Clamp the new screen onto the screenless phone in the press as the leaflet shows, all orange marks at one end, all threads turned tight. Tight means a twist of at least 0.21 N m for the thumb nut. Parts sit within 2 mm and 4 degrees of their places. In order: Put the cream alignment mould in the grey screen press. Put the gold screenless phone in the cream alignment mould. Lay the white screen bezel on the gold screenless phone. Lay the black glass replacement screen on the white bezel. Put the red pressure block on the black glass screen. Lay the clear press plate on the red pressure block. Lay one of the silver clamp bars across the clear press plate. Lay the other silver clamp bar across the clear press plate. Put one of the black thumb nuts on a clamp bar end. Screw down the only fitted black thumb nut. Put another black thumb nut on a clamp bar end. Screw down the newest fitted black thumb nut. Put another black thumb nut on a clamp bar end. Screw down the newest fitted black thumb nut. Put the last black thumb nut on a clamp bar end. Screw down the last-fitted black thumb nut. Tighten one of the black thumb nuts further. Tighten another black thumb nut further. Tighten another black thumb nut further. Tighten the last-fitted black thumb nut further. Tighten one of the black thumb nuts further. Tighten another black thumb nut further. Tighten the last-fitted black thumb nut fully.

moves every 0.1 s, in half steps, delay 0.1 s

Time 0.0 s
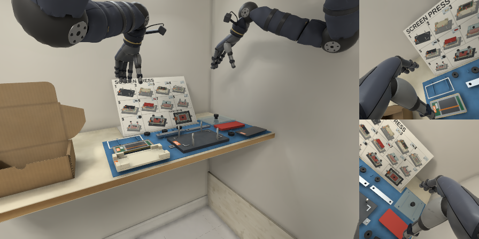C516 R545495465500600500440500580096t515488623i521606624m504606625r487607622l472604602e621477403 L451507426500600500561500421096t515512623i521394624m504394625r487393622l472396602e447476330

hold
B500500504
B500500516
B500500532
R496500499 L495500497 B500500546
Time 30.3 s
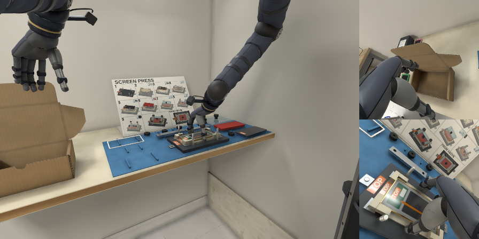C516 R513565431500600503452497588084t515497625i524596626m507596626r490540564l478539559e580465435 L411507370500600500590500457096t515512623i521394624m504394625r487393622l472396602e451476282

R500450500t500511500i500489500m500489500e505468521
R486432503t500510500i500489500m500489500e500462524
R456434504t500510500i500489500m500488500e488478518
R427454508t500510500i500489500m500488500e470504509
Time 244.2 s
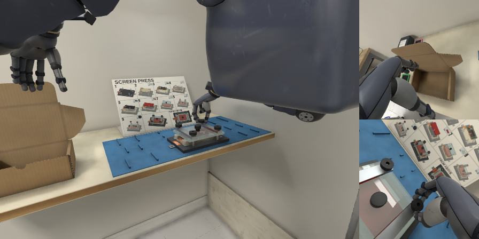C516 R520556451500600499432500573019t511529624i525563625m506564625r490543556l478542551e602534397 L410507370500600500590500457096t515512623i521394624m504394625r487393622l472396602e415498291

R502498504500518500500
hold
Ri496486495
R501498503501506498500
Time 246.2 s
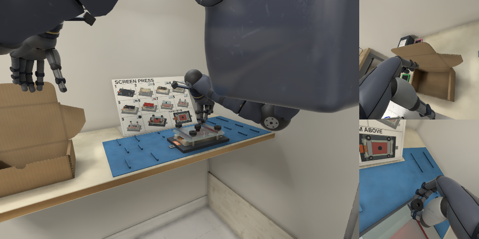C516 R520556451500600500552500585020t514529624i524563625m505563625r490543556l478542551e571537391 L410507370500600500590500456096t515512623i521394624m504394625r487393622l472396602e415498291

Rt509523492i497489496m500490496
R503496499t503508498i499496499m500497499
Rt500499500i500501500m500501500
Rt500498500i500502500m500502500
Rt501497500i500503500m500503500
Rt501497500i500504500m500504500
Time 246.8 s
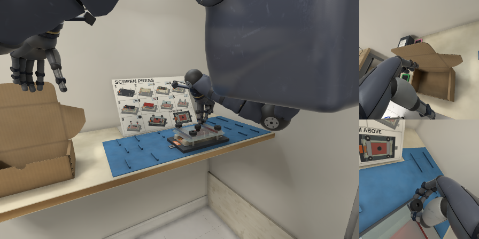C516 R520556451500600500552500585025t514525624i525566625m505565625r490543556l478542551e571536391 L410507370500600500590500456096t515512623i521394624m504394625r487393622l472396602e415498291

R500500500t501495500i499506500m500506500r500499502l500499504
Rt501497500r500498506l500499503
R500500500500496500500m501503500r500499504l501498505
R500500500500474500500l501499502
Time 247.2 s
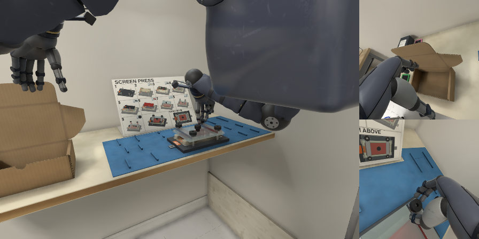C516 R520555452500600500552500585035t515521624i524572625m505571625r490541560l478541554e572537391 L410507370500600500590500456096t515512623i521394624m504394625r487393622l472396602e415498291

R500502500500448500500r500500502l500500502
R501502498500428500500l500500502
R501500498500416500500r500500502e587500518
R500500500499412502500r500500502
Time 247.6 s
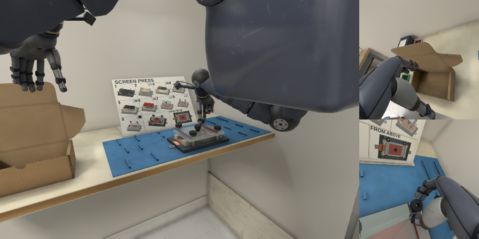C516 R520556451500600500512500599036t515521624i524572625m506572625r490541562l478540557e586538393 L410507370500600500590500456096t515512623i521394624m504394625r487393622l472396602e415498291

R499500502499410502500r500500502l501500502
R500500500499410502500r500500502
R500502500499414502500
R500500500499426502500r500499501
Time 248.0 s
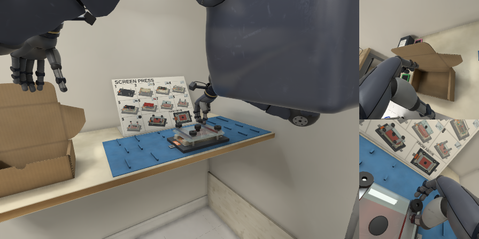C516 R520556452501600500447501585036t515521624i524572625m506572625r490541565l479540559e603533399 L410507370500600500590500456096t515512623i521394624m504394625r487393622l472396602e415498291

R502500501499442502500
R499500502499466502500
hold
R500500500
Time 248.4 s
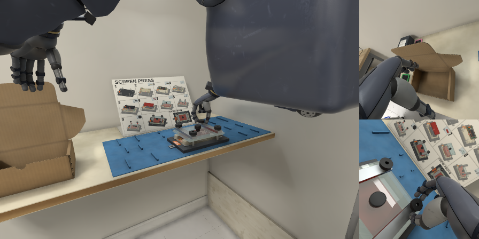C516 R520556452500600500421500561036t515521624i524572625m506572625r490540566l479540559e607529403 L410507370500600500590500456096t515512623i521394624m504394625r487393622l472396602e415498291

hold
Rt500504500i500496500m500496500
R503500499t500512500i500488500m500489500
Rt500510498i499495499m500495498
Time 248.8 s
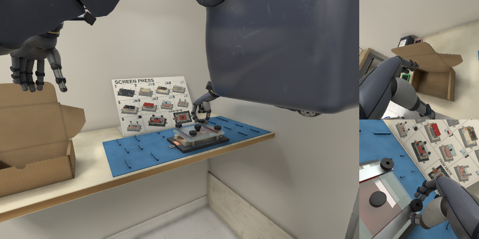C516 R520556452500600500421500561027t515525624i524567626m506567626r490540566l479540559e608529403 L410507370500600500590500456096t515512623i521394624m504394625r487393622l472396602e415498291

Rt500501500i500498500m500498500
Rt501508498i499494499m500496499
R500500500t502523493i498485496m499488496r500500498l500500498
Rt504537484i497479492m499481491r500500497
Rt505540481i497478491m499481491l501500497
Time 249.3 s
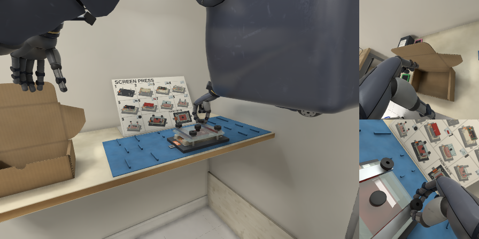C516 R520556452500600499421500561020t515529624i524565626m506563625r490540565l479540558e608529403 L410507370500600500590500456096t515512623i521394624m504394625r487393622l472396602e415498291

Ri497478491r500500497
Rr500500497l501501498
Rt505537482i497479492m499483492l500500498
Rt505535484i497480493m499484493r500501497l500500498
Rt505533486i497481493m499485493l500500498
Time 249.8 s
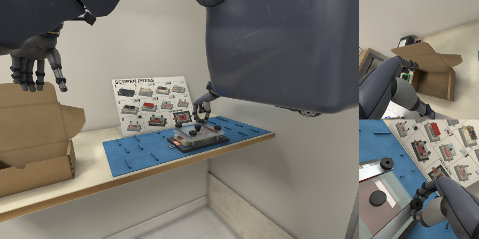C516 R520556452500600499421500561019t515529624i524564625m506562624r490540560l479540554e608529403 L410507370500600500590500456096t515512623i521394624m504394625r487393622l472396602e415498291

R500500500500504500500t504530488i497482494m500487494r500501497l500501498
R501500498500534500500t504528489i498483494l500501498
R501500498500560500500t504527490m500488495r500501498
R500500500501546498500t505526491i497484495l500501499
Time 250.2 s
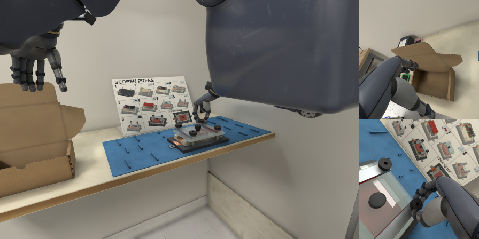C516 R520556452500600499432500574019t512530624i525564625m507564625r490541557l478541552e604532399 L410507370500600500590500456096t515512623i521394624m504394625r487393622l472396602e415498291

R502500501501518498500t509525491i496486495r500501499
Rt511525491r500501499
Rt512525491i497488496r500501499
R504500501500508500500t513525491
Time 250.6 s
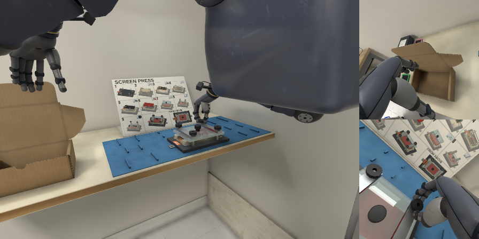C516 R520556451500600500443500582019t509530624i524563625m507564625r490542556l478542551e603533399 L410507370500600500590500457096t515512623i521394624m504394625r487393622l472396602e415498291

R503500499500536500500t513526491i497487496m499486494
R503500499500560500500
R503500499501546498500
R503500499501520498500t515525491
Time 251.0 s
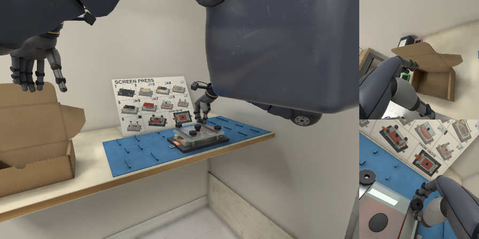C516 R520556451499600500468500595019t509530624i524563626m507564625r490543556l478542551e596536395 L410507370500600500590500457096t515512623i521394624m504394625r487393622l472396602e415498291

hold
hold
R503500499498536499500
R503500499498570499500t516525491i497486495e432510486
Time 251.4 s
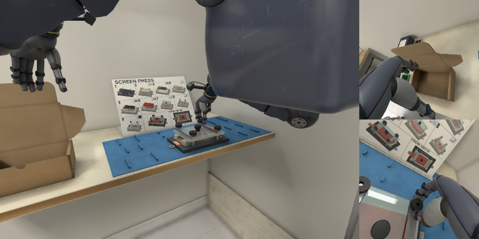C516 R520556452500600500475500597019t511529624i524564626m507564625r490543556l478542551e592537394 L410507370500600500590500456096t515512623i521394624m504394625r487393622l472396602e415498291

R499500497500582500500
R499500497501578498500
R499498497500550500500
Rt516526491
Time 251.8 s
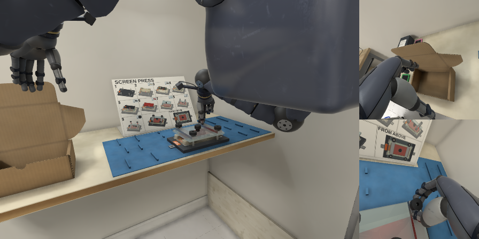C516 R520556451500600500530500595020t511529624i525564626m507564625r490543556l478542551e578538391 L410507370500600500590500456096t515512623i521394624m504394625r487393622l472396602e415498291

hold
hold
hold
hold
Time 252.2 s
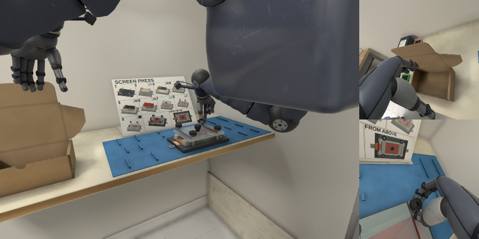C516 R520556451500600500532500595019t511530624i525565626m506563625r490543556l478542551e578538391 L410507370500600500590500456096t515512623i521394624m504394625r487393622l472396602e415498291

Rt509512497i498492498m499494498
Rt500500499i500499500m500499500
R497498501t500499500i500502500m500502500
Rt501497500i500503500m501503500
R498498499500502500500t502497500i500504499m500504499
Rt503493500i499507499m500507499r500499502l500499501
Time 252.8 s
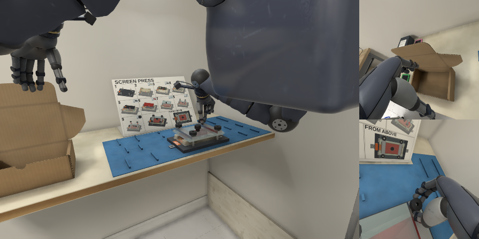C516 R520556451500600500533500594025t510527624i526567626m506566625r490543556l478542551e577538391 L410507370500600500590500456096t515512623i521394624m504394625r487393622l472396602e415498291

Rt503494501i499505500m500507500r500497503l500500503
R502500501498496499500t503497500i498502500m500504500r500498506l500499504
R502500501500478500500m500501501r500499504l501497504
R502500501500458500500t501501500r500500503l501498505e548500511
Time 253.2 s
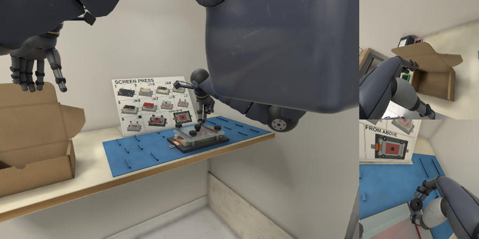C516 R520555451500600499530501595036t514521624i524572625m506573625r490540560l478541555e579538391 L410507370500600500590500457096t515512623i521394624m504394625r487393622l472396602e415498291

R502502501500440500500m500499500r500500502
R502500501500428500500r500500502
R502500501500422500500r500500502l500500501
R502500501499422502500r500500502l500500501
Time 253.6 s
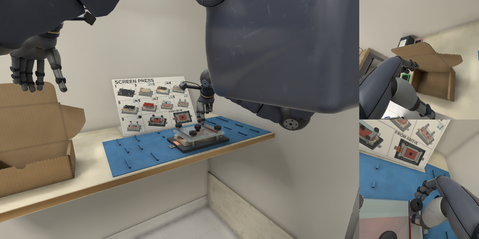C516 R520556451501600500483500599035t514522624i524572625m506572625r490540563l479539559e594536395 L410507370500600500590500456096t515512623i521394624m504394625r487393622l472396602e415498291

R502500501499422502500r500500502
R499500502499424502500
R501500503499436502500
R502500501501452503500
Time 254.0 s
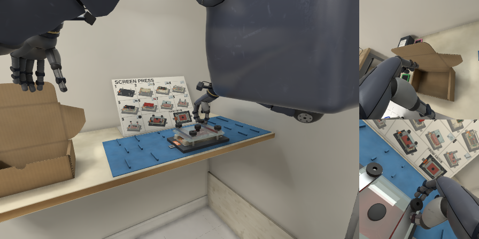C516 R520556452501600500432501574035t515522624i524572625m506572625r490540566l478539559e606531401 L410507370500600500590500456096t515512623i521394624m504394625r487393622l472396602e415498291

R502500501501474503500
R500500500
hold
hold
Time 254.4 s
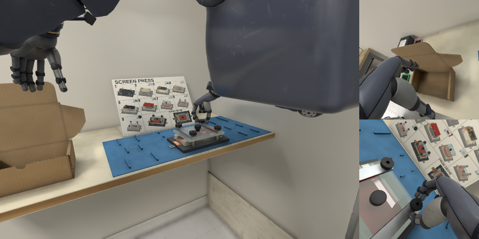C516 R520556452500600500421500561035t515522624i524572625m506572625r490540566l478539560e608529402 L410507370500600500590500456096t515512623i521394624m504394625r487393622l472396602e415498291

Rt500508500i500492500m500492500
Rt501504500i500497500m500498500
Rt502517496i499492498m500493498r500500499l501500498
Rt503530489i498486496m499487495r500500497l501500497
Rt505539482i498480493m499481492
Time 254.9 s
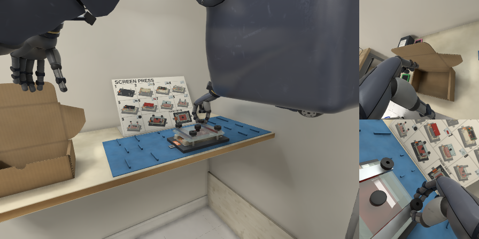C516 R520556452500600500421500561022t515529624i523567625m506566624r490540565l479539558e608529402 L410507370500600500590500456096t515512623i521394624m504394625r487393622l472396602e415498291

R499500502500498500500i498480493m499484493r500500497l501500497
Rt505537482i497479493m500484493r500500497
Rl500500498
Rr500500497l500500498
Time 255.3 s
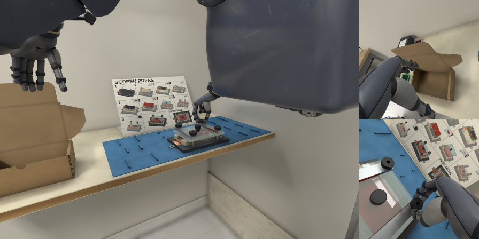C516 R520556452500600500421500561019t515531624i524566625m506563624r491540561l479539555e608529402 L410507370500600500590500456096t515512623i521394624m504394625r487393622l472396602e415498291

Rl500500498
hold
R498500499500520500500t505536483i497480493m499485494r499501498l500501498
R498500499500552500500
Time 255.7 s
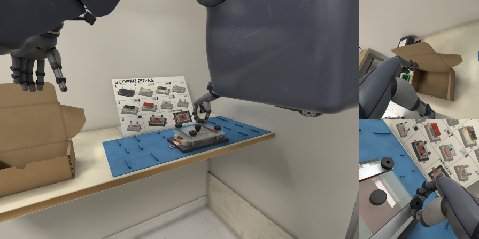C516 R520556452500600500422500562019t515531624i524566625m507563624r491540559l479539553e607530402 L410507370500600500590500456096t515512623i521394624m504394625r487393622l472396602e415498291

R500500500500556500500
R499500502501532498500t509534485i497482494r500501499l500501499
Rt512533485i497484494m498484493
Rt513532486i498485495m498485493r500502499l500501499
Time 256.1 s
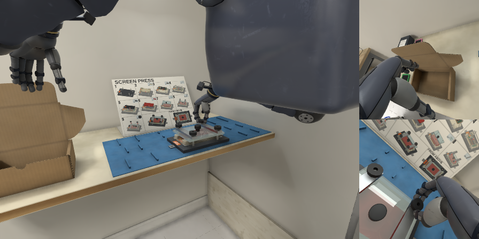C516 R520556451500600500443500582018t508531623i524564625m507565625r490541557l478541551e603533398 L410507370500600500590500457096t515512623i521394624m504394625r487393622l472396602e415498291

Rt514531487i498486495
R502500504500518500500t514530487m500486494
R502500501500550500500i497487495m500487494e463514487
R502500501500556500500r500501500
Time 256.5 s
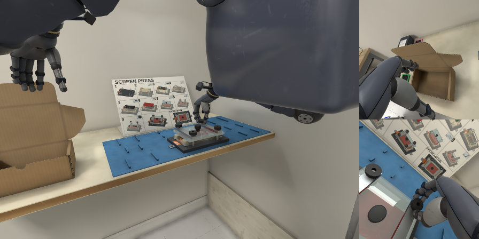C516 R520556451500600500451500587018t509531623i525564625m506565624r490542556l478541551e599535397 L410507370500600500590500457096t515512623i521394624m504394625r487393622l472396602e415498291

R500498500500530500500t516529488m499486494
R499498502t518529488i496485495
Rt519530487i495484494m500487494
hold
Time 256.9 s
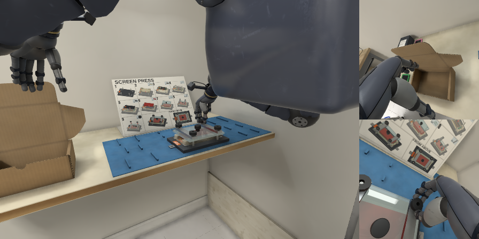C516 R520556451500600500469500595017t507532623i526564625m505563624r490543556l478541551e596536396 L410507370500600500590500456096t515512623i521394624m504394625r487393622l472396602e415498291

Rt511516496i497492498m500494498
R500496500t500501500i501500500m499500500
Rt500499500i501501500m500502500
Rt500498500i500503500m500503500
R500498500t501497500i500503500m500504500
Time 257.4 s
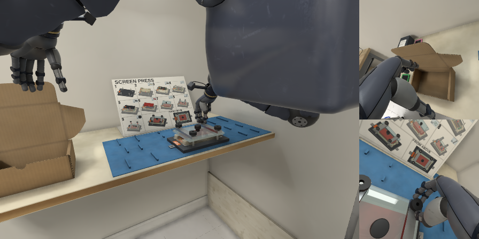C516 R520556452500600500469500595021t506530623i526566625m505565624r490543556l478541551e596536396 L410507370500600500590500456096t515512623i521394624m504394625r487393622l472396602e415498291

R500500500500502500500t503492500i499506500m500506500r500499502l500499501
Rt507491501i499505500m501504501r500500504l501498505
Rt507495501i498502500r500499504l500499504
R499490494500494500500t505499501i499500500m501501501l500499503
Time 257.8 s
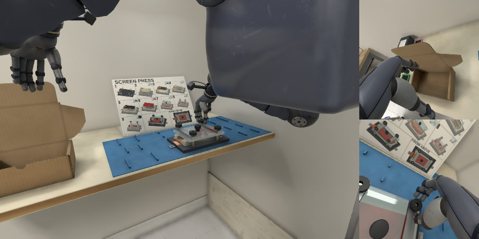C516 R520556452500600500470500595035t511522624i525572625m506571625r490543559l478540554e596536396 L410507370500600500590500456096t515512623i521394624m504394625r487393622l472396602e415498291

R498470489500484500500r500497504l500499504
R493468478500464500500t502501500m500501500r500498504l501499504
R489484463498440499500t501500500r500499505l501500504
R485496454498424499500r500500502
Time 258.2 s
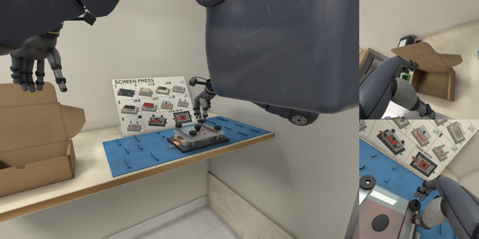C516 R519551448500600500451500587035t514522624i524571625m506572625r490540564l479539558e600534398 L410507370500600500590500456096t515512623i521394624m504394625r487393622l472396602e415498291

R485500451500418500500r500500502
R485500451499418502500
R482500452499418502500
R482500452499418502500
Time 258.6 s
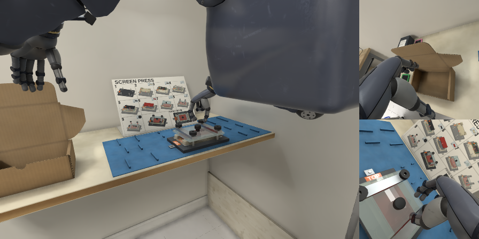C516 R515550437501600500410501544035t515522624i524571625m506572625r490540566l479539560e608528403 L410507370500600500590500456096t515512623i521394624m504394625r487393622l472396602e415498291

R485500451497418501500
R485500451497418501500
R484500453499418502500
R484500453499418502500
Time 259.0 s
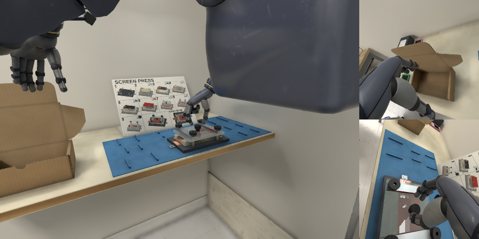C516 R512551426501600500402501483035t515522624i524571625m506572625r490540566l479539560e606524410 L410507370500600500590500456096t515512623i521394624m504394625r487393622l472396602e415498291

R482500452498420499500
R482502452498420499500
R484504453500420500500
R487512462499436502500
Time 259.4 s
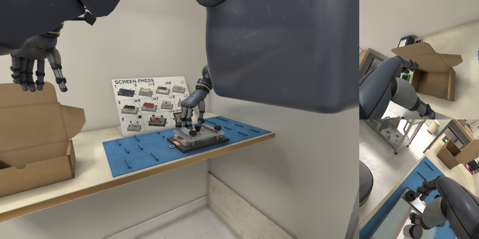C516 R508551416500600500430500429035t515522624i524571625m506572625r490540566l479539560e594521415 L410507370500600500590500457096t515512623i521394624m504394625r487393622l472396602e415498291

R493526481498468499500
R499528494498490499500
R501516498
hold
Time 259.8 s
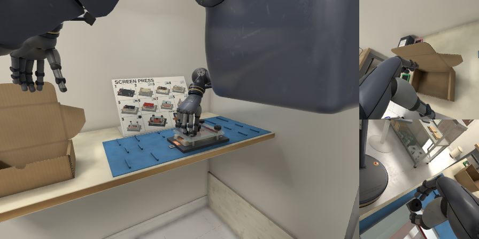C516 R507556412500600499448500415035t515522624i524571625m506572625r490540566l479539560e590521415 L410507370500600500590500456096t515512623i521394624m504394625r487393622l472396602e415498291

hold
hold
Rt500508500i499492500m500492500
Rt501504500i499498500m500498500
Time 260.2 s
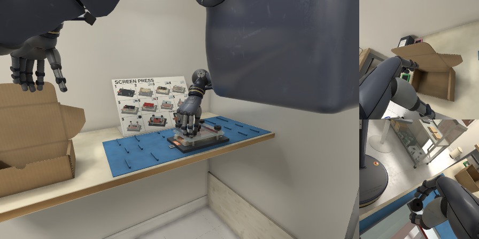C516 R507556412500600499448500415034t515522624i524571625m506572625r490540566l479539560e590521415 L410507370500600500590500456096t515512623i521394624m504394625r487393622l472396602e415498291

R499498502t502516496i499493498m500493497r500501498l500500498
Rt500499500i500496500m500495500r500500499l500500499
Ri500502501m500497501
Rt500505499i500499500m500500501
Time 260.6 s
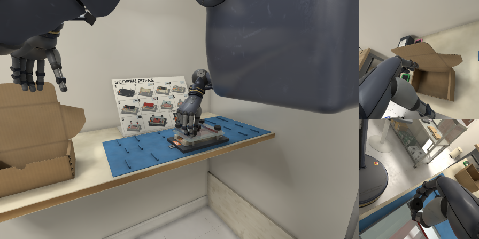C516 R507556412500600499448499415024t515527624i524567625m506565625r490540565l479539559e590521415 L410507370500600500590500456096t515512623i521394624m504394625r487393622l472396602e415498291

Rt502523493i499491497m499493496r500500498l500500499
Rt503529490i498487496m499490495r500500497l501500497
R501500498t503528489i498487496m499489495
Rt503529488i498485495m500489495r500500497l501501497
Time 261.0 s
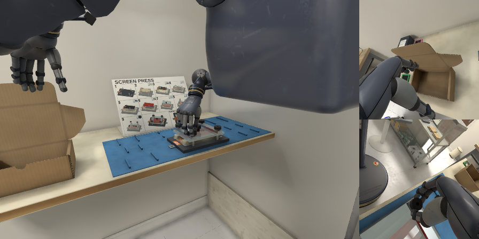C516 R507556412500600499447500415020t515530623i523566625m506563624r490540563l479539557e590521415 L410507370500600500590500456096t515512623i521394624m504394625r487393622l472396602e415498291

Rt504531487i498484495m500488495r500500497
Rt505534484i498482494m500487494l500500498
Rt505535483i498481493m500486493r500500497l500500498
Rl500500498
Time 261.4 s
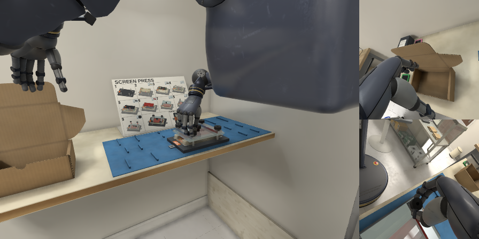C516 R507556412500600499447500415019t515531623i524566625m506563624r491540560l479540554e590521415 L410507370500600500590500456096t515512623i521394624m504394625r487393622l472396602e415498291

Rr500501498l500501498
hold
hold
R501500498500534500500r499501499l500501499
R501500498500568500500e550526469
